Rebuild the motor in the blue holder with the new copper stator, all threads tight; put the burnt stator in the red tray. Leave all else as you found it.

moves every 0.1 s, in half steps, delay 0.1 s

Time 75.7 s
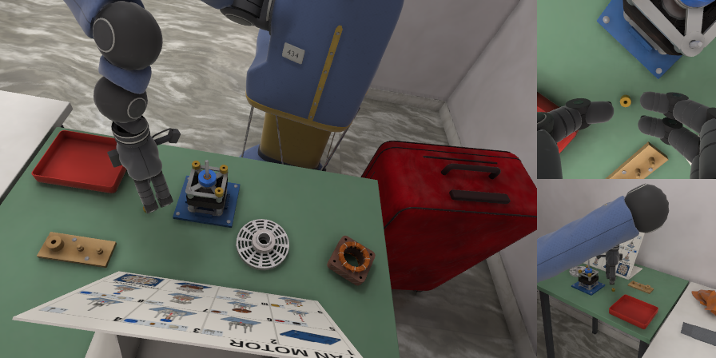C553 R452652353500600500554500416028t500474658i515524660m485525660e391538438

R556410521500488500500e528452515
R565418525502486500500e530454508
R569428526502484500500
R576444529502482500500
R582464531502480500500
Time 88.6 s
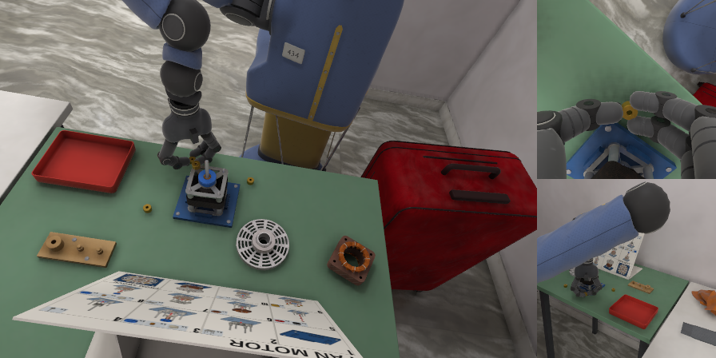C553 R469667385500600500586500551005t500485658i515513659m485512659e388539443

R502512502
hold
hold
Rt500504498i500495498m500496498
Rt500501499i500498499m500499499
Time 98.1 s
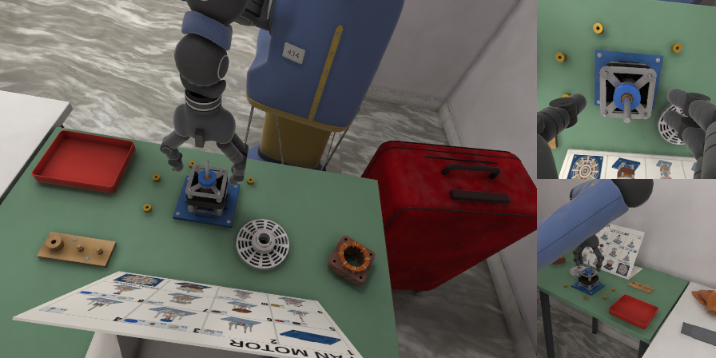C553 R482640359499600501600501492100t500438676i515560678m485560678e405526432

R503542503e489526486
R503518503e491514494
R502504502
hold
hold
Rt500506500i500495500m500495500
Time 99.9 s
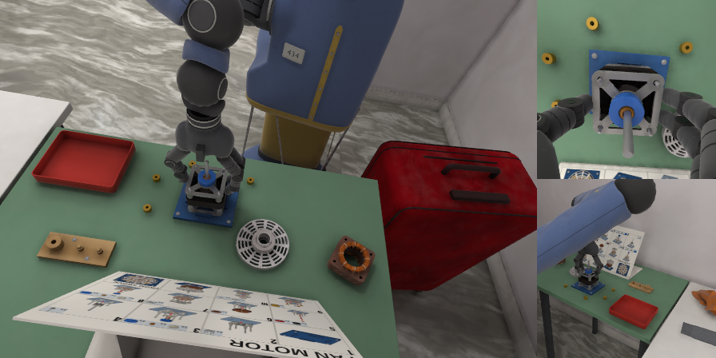C553 R482648359499600500600501492080t500448676i515551678m485551678e403530428

R502480502t500516498i500486499m500487499
R502460502m500487499
R502434502
R502416502e509464533
R504412501e513460534
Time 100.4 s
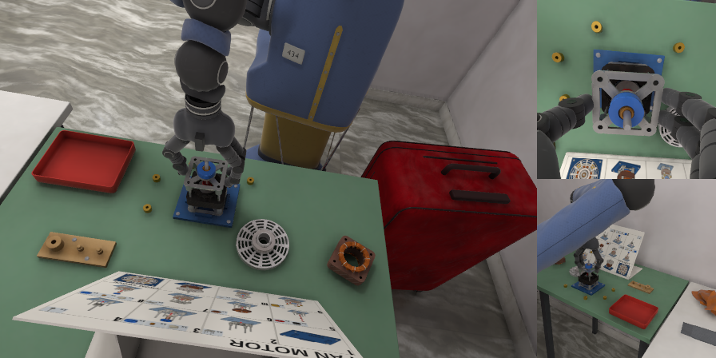C553 R482638359500600500600500492079t500449676i515550678m485550678e404527431

R515422503e525452529
R531438504e542442524
R551458508e546452506
R570476510500502500500e540474487
R578498510e534492468
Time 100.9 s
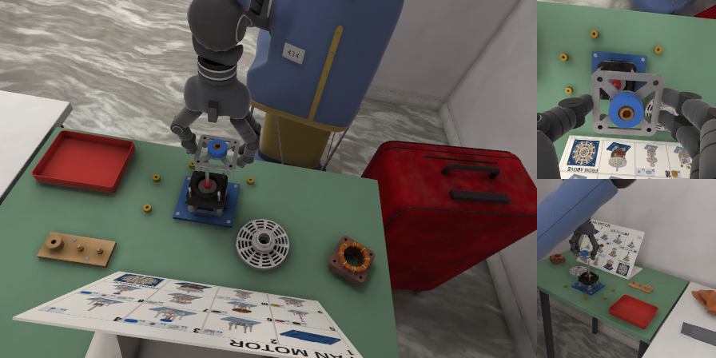C553 R490622360499600500600501492079t500449676i515550678m485550678e412514437

R580520510502502500500e528508451
R578542510e521528434
R576562510500502500500e520536430
R574570511500502498500e524536431
R574574513500502498500e530534430
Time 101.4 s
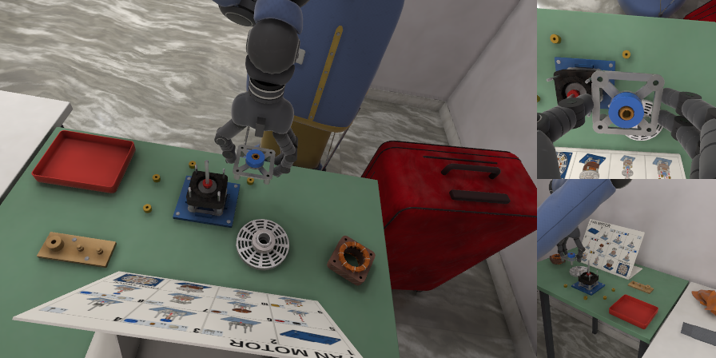C553 R509633362499600500599501490079t500449676i515550678m485550678e422516424

R574574511e536536429
R574576511500502498500e540538430
R572572511e543540432
R568566510e543538435
R555558507e536536447
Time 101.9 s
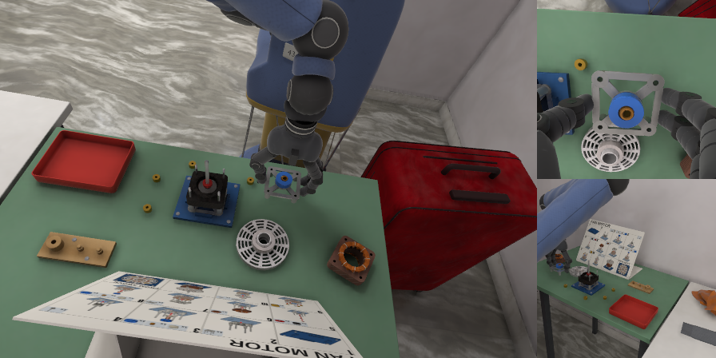C553 R528653364499600501599501488079t500449676i515550678m485550678e434524405

R534546505e521530463
R515534503500502498500e505526476
R507526503
R502518502
R502508502
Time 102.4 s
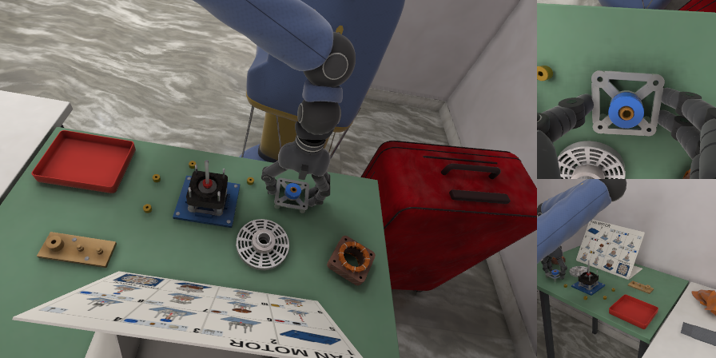C553 R534664365500600501599500488079t500449676i515550678m485550678e440531395

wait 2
Rt500508500i500493500m500493500
Rt500500501i500500501m500499500
Rt500498500i500501500m500501500
Rt500498500i500503500m500503500
Rt500497500i500504500m500504500
Rt500493500i500507500m500508500
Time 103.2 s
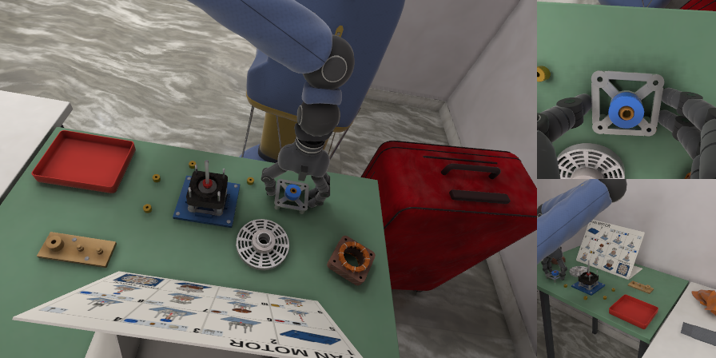C553 R534664365500600500599500488084t500446677i515552679m485552678e440532395

Rt500492500i500508500m500508500
Ri500506499
hold
hold
R502486500
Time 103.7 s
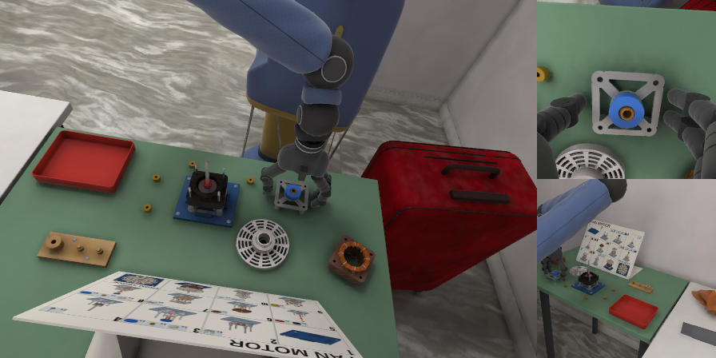C553 R534664365500600500599500488100t500438677i515561678m485560678e440532395

R500466500
R494444501
R484428499e481462545
R467422497500498502500
R445424493
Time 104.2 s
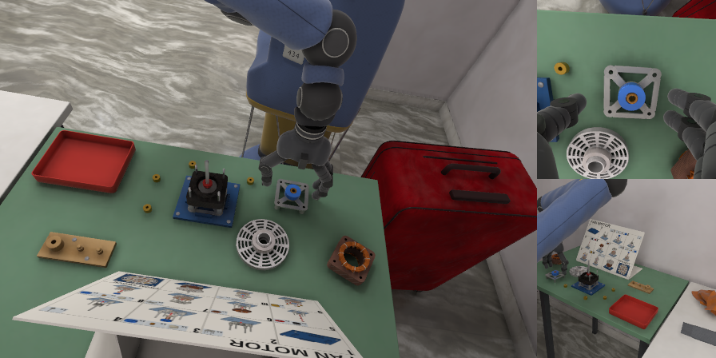C553 R531652364500600500599500488100t500438677i515561678m485560678e437526401

R433428492500498500500
R427428491500498500500e445474569
R425428492500498502500e453470569
R427426491500498502500e459472568
R426434489500498502500e460482564
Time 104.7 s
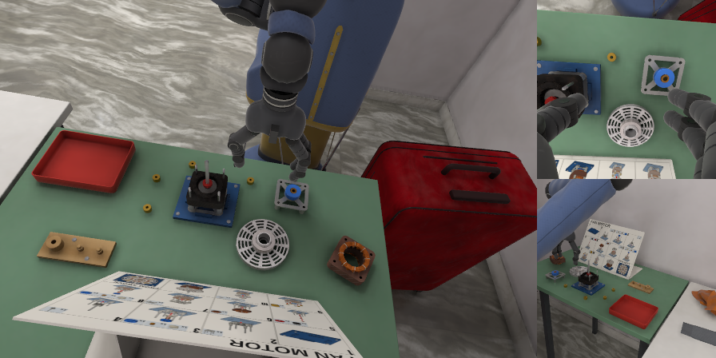C553 R513633362501600500599499490100t500438677i515561678m485560678e424518419

R420448490500498502500e461490557
R418470491500498502500e461500547
R422490490500498502500e460508535
R433518492e463518520
R445542493
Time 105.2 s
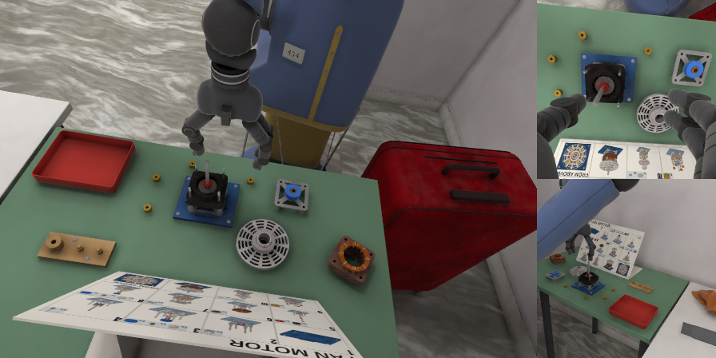C553 R492625360501600500600499492100t500438677i515561678m485560678e413516433

R458564495498498502500
R469584496
R482592500e476546472
R494588501e485542468
R500572502e490536472
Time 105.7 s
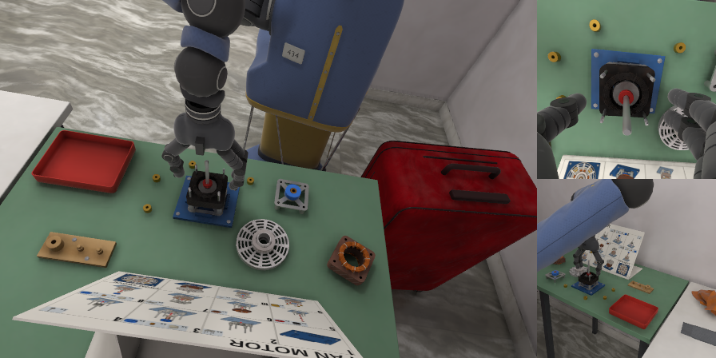C553 R482645359500600501600500493100t500438677i515561678m485560678e405526431

R502550502
R502528502
hold
hold
hold
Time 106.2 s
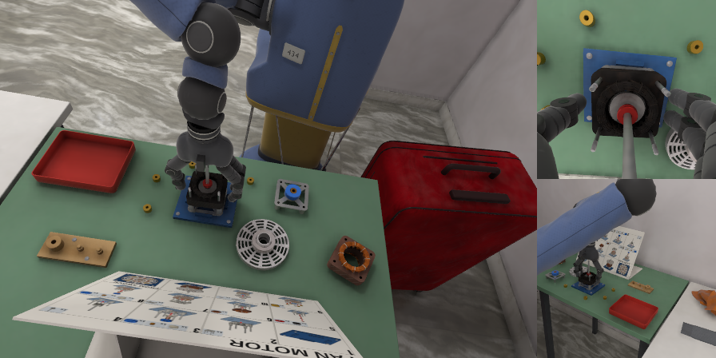C553 R482655359500600500600500493100t500438677i515561678m485560678e404532426

hold
Rt500506500i500495500m500496500
Rt500507500m500495500
Ri500494500m500495500
Rt500502500i500495500m500495500
Ri500495500m500495500
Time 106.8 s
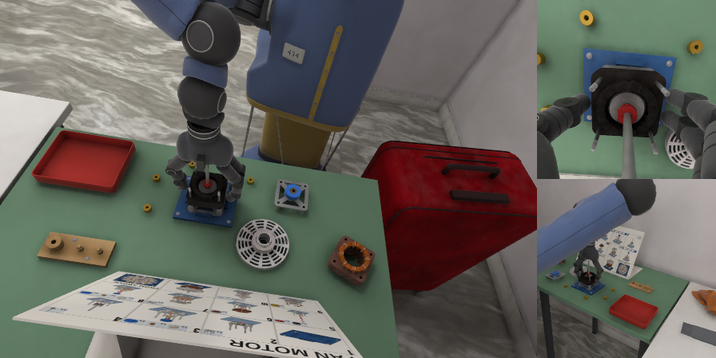C553 R482655359500600500600500493090t500444677i515556678m485556678e404532426

Ri500495500m500495500
Rt500502500i500495500m500495500
Rt500504500i500499500m500495500
Rt500504500m500501500
Rt500505500m500501500
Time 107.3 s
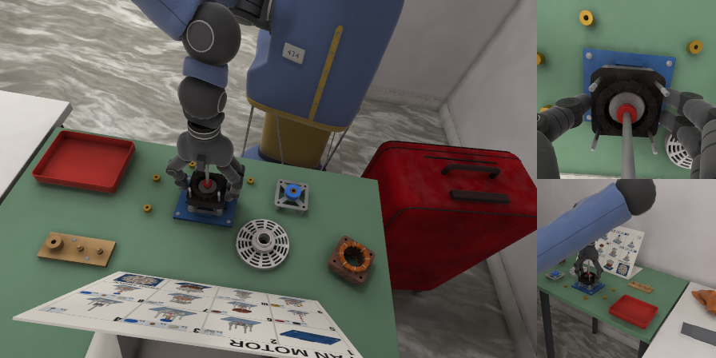C553 R482655359500600500600500493083t500446677i515551678m485551678e404532426

Rt500503500i500497500m500497500
Rt500510499i500490500m500489499
Rt500518498i500484499m500483499
Rt500520497i500483498m500482498
Rt500521497i500482498m500482498
R502488502
R502474502
R502452502
